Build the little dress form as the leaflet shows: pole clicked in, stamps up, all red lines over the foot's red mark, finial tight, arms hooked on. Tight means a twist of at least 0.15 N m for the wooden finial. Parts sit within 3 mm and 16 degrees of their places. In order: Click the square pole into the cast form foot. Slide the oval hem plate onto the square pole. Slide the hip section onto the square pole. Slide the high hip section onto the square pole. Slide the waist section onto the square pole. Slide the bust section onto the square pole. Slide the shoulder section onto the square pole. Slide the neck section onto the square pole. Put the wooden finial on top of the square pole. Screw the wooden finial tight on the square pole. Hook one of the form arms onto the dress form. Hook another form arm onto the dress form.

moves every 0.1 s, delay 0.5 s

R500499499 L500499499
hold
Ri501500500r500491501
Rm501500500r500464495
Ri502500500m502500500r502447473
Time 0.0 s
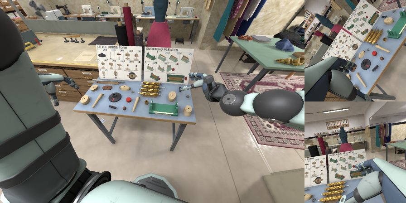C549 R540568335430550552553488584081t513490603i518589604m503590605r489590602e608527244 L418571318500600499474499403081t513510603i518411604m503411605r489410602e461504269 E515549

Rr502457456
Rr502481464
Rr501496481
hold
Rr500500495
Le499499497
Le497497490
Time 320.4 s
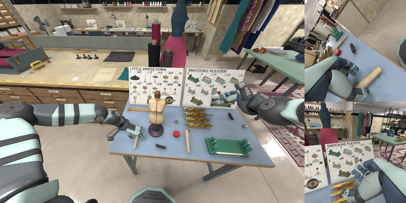C545 R576575329453571553575500566040t513513604i518565605m503565605r489566602e623544240 L479645316500600500400500507041t513486604i520431605m505433605r492466555e405559289 E505544

Lt500503500i500500501m500499500r500500501
hold
hold
L498504499
Lt500499500i500501500m500501500
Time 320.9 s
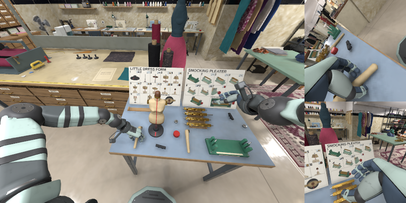C545 R577575329453571553575500566040t513513604i518565605m503565605r489566602e623544240 L480651316500600500400500507031t513481604i520437605m505438605r492466555e406562291 E505544

L496502498t500496500i500505500m500504500
L494501497
L494501497t500496501m500504501
Lt500497501i500506500m500504501
Lt500496500m500505500
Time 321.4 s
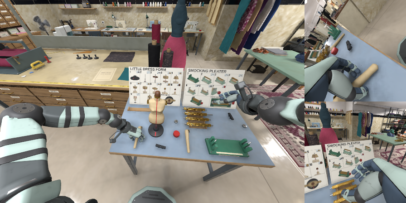C545 R577575329453571553575500566040t513513604i518565605m503565605r489566602e623544240 L480651317501600500400501507033t513484604i520439605m505438605r492466556e406562291 E505544

Lt500495500i500506500m500506500
Lt500495500i500506500m500506500
Lt500495500i500506500m500505500
Lt500497499i500502499m500502499r500500499
R499499499 Lt501489496i499503498m500505497r500500498
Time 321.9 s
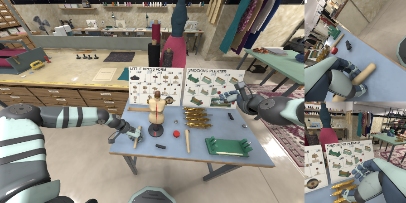C545 R576575329453571553575500566040t513513604i518565605m503565605r489566602e623544240 L479651316500600500400500507023t513479605i520444606m505443606r492466556e405562290 E505544

Ri500501500 Lt501483494i499506497m500508496r500500497
Rt500497501i500504501m500502500 L499501498t502481493i499507497
Rt500490501i501511502m500508501r501488495 Li499508497m499509496r500500498
Rt500483500i502517501m501516501r502472480 Lt501483494r500500498
Rt500481498i502516499m502520500r502470464 Lr500500498
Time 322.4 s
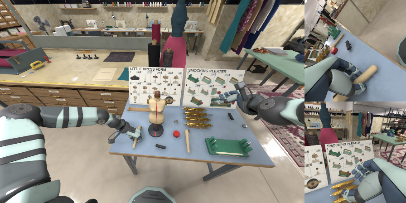C545 R576575329453571553575500566040t513513604i518565605m503565605r489566602e623544240 L478651316500600501400500507015t513476605i520449606m505448606r492466555e405562290 E505544

Rt500486498i501512497m502516499r503482463 Lm500509496r500500498
Rr501495474
Rr500499491 Lr500500498
Rr500500496
Rt500505501i501500500m500499500r500501498 L499499499
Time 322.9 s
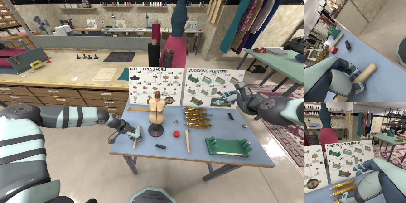C545 R577575329453571553575500566072t513497605i519583606m504580607r491538582e623544240 L478651316500600501400500507012t513474604i520450605m504448605r492466551e405562290 E505544

Rt500509501i501497500m500495500 L499491499r500499498
Rt500511501i500494500m500492500r500500499 L499480499
Rt500511500i500492499m500490500 L498469501500497500500e492488490
Rt500511500m500489500 L496465503500493501500
Rt500511500i500494499m500489500 L494470504500488502500r500499499
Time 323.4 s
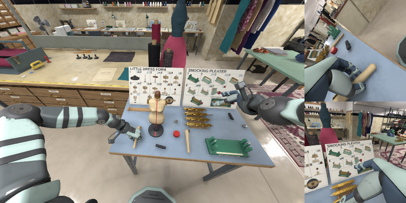C545 R577575329453571553575500566081t513491604i519585606m505589605r492533557e623544240 L478651316500600500400500507012t513474604i520450605m505448605r492466549e405562290 E505544

Rt500506500i500493500m500489500 L494479504501484503500
Rt500505500i500495500m500495500 L494485504501481504500
Ri500495500m500495500 L495487504501481504500
Rt500499500i501500500m500499500 L496488504501481504500
Rt500507499i500496500m500495499r500500499 L496489503500481504500
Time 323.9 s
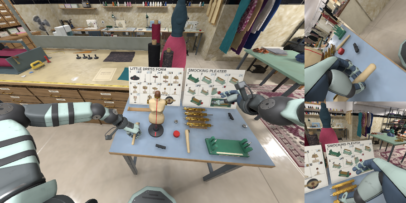C545 R577575329453571553575500566054t513508605i520574605m505574605r492534556e623544240 L477638317498600500400498497012t513474604i520450605m505448605r492465547e401556285 E505544

Rt499500500i500499500m500498500r500501500 L495490503500481504500
Rt500504500i500497500m500497500r500501500 L495490504500481503500
Rt500498500m500501500r500500501 L496490504500481503500
L496491504499481504500
L496491504499481504500
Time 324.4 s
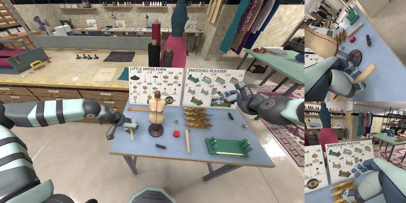C545 R577575329453571553575500566042t513513605i520568605m505567605r492534555e623544240 L474631319491600499407491463012t513474604i520450605m505448605r492464547e400551282 E505544

L496491504499481504500e511491505
Rr500500499 L495491503499481503500e512490504
L495492503498482503500e514488504
L495492504498482503500e516487504
R499499499500499500500 L495492504498481503500e516488505
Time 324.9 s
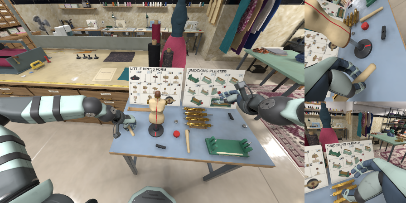C545 R577575329454571553575500566039t513514604i520566605m505566605r492534556e623544240 L472627322486599494424485437012t513474604i520450605m505448605r492464547e403546282 E505544

R499499501501496498500 L495492503497481503500e516489505
R497499504503493495500 L495492503497481503500
R493497508504489492500 L495492504497481503500
R489495511506486490500 L495492504497481502500
R484493511507485490500 L495493504497481502500
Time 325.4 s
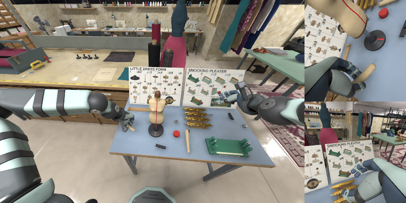C545 R577575329453571553575500566040t512513604i520566605m505566605r492534555e623544240 L469623324483598486450479416012t513474604i520450605m505448605r492464547e409540283 E505544

R479493510507486490500 L495493503497481502500
R472490508508486489500 L495493503497481502500
R470490505508487490500 L494494503497483501500
R478493502505492494500 L496496502498489501500
R491497500502497498500 L498498500
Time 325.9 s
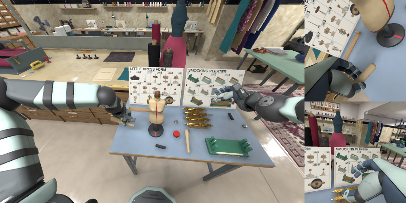C545 R573574333453573550562487578040t512513604i520566605m505566605r492534555e624546240 L467619326486596475483473405012t513474604i520450605m505448605r492464547e417534285 E505544

hold
R500500498500500500500
hold
R499499499
R498499500 L498500499
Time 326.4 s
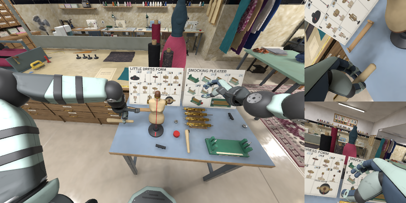C545 R562571336454575548542470586040t512513604i520566605m505566605r492534555e622543244 L465616327491594467510468406012t513474604i520450605m505448605r492464547e423531286 E505544

R497499500
hold
hold
L499499498
hold
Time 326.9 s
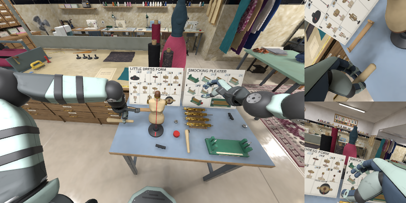C545 R562571336454575548542470586040t512513604i520566605m505566605r492534555e622543244 L465616327491594467510468406012t513474604i520450605m505448605r492464547e424531287 E505544

R492496499502498498500 L498498499500496500500
R476492499506493494500 L497495501499489500500
R462488499508489491500 L496493503497484500500e511494500
R455487498509488489500 L495493504497482500500e514492499
R452487497509489489500 L494494503496481500500e516490498
R451488496509489490500 L494494502496481500500e514492499
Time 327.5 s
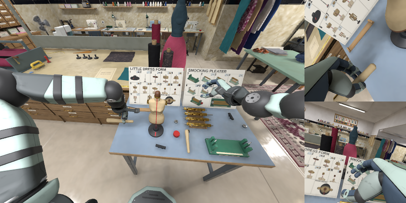C545 R561571337454575548542470586040t512513604i520566605m505566605r492534555e621543245 L465616327491594467510468406012t513474604i520450605m505448605r492464547e423531286 E505544

R450488495509489491500 L494494503496481499500e513494500
R451490494509489491500 L494494503497481499500e513495500
R451491493510489491500 L495494503497481499500e511497501
R451493491510489491500 L495495502497481499500e508500503
R451495490510489492500e471489519 L495496501496481499500e509499502
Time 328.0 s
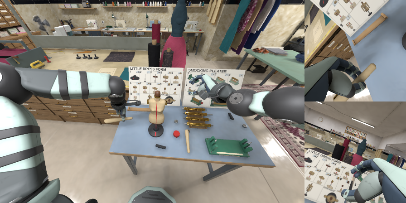C545 R543565336457575551521454586040t512513604i520566605m505566605r492534555e614534251 L463613329500592461534464413012t513474604i520450605m505448605r492464547e428528286 E505544

R452497490510489492500 L495495502496482498500e509499501
R453500489510488492500 L495495502497482498500
R455502488510488491500 L495496501497481498500e504501502
R457507486511488491500 L495496501497481498500e505500502
R459512484511488492500 L495495501497481497500e503501502
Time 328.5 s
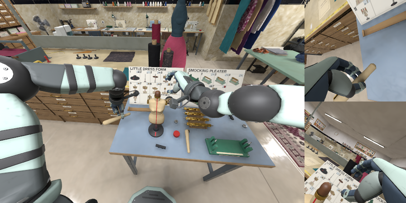C545 R518561333459573555495438578040t512513604i520566605m505566605r492534555e599523259 L461611330516590458561458433012t513474604i520450605m505448605r492464547e434526286 E505544

R464517483511487493500 L495496501497481497500
R468522483511487493500 L495497501497481497500e499502502
R472527482511487493500 L497497501498482497500e499500501
R476531481510486493500 L497496501498481497500i498507498m500510495
R480533480510486494500 L497497500498481497500
